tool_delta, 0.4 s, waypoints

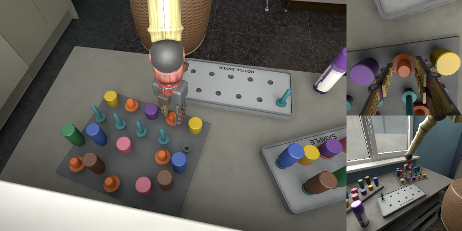R -30 658 386, 0 100 -1, 89 0 -46, 43. Base. Camera 711, -4 86 51, 100 4 0

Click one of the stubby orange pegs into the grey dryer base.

R500500503500500500477 B500500500
